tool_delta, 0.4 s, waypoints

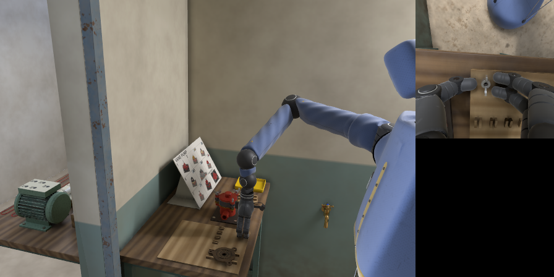R 180 871 1309, -2 100 -4, -27 -5 -96, 28, tips 0 -26 158, 15 25 160, -15 24 160. Base. Camera 882, 0 30 95, 100 -1 0

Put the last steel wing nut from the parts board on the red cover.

R500500500500500500488t500506500i500495500m500494500 B500500500
